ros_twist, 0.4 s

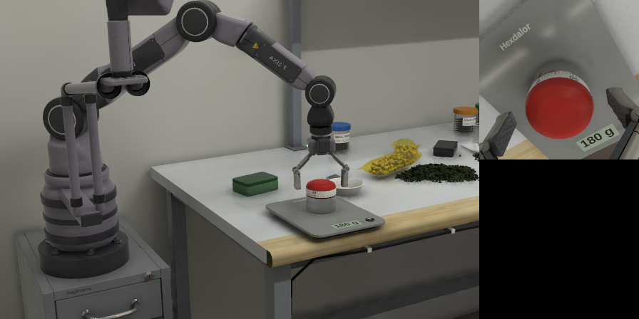R 431 -332 819, 0 0 -100, 94 -35 0, 86. Camera -296 -1486 1240, 41 87 -26, 90 -43 -3

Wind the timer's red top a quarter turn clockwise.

twist: {linear: {x: -0.001, y: -0.002, z: 0.000}, angular: {x: 0.00, y: 0.00, z: 0.01}}
gripper: {position: 0.046}
